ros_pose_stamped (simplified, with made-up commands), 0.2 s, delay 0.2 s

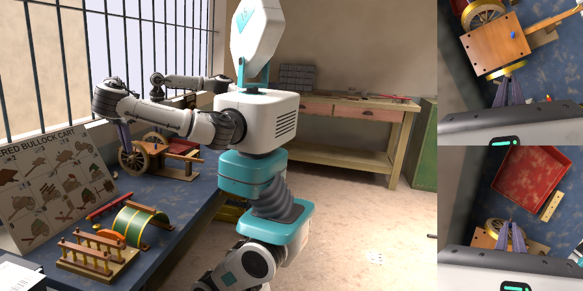R 565 -33 928, 0 0 -100, -88 -48 0, 10. L 510 191 933, 0 -21 -98, -100 2 0, 10. Base. Camera -435 969 1334, 52 -80 -31, -83 -56 4
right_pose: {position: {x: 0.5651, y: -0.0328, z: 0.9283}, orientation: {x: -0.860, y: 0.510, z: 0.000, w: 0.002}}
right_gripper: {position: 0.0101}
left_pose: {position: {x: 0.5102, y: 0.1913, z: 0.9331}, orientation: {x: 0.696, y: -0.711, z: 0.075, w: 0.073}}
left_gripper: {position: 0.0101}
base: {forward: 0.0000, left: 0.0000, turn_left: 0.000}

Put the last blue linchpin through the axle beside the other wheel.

right_pose: {position: {x: 0.5647, y: -0.0329, z: 0.9080}, orientation: {x: -0.860, y: 0.510, z: 0.000, w: 0.002}}
right_gripper: {position: 0.0000}
left_pose: {position: {x: 0.5097, y: 0.1911, z: 0.9123}, orientation: {x: 0.696, y: -0.711, z: 0.076, w: 0.073}}
left_gripper: {position: 0.0002}
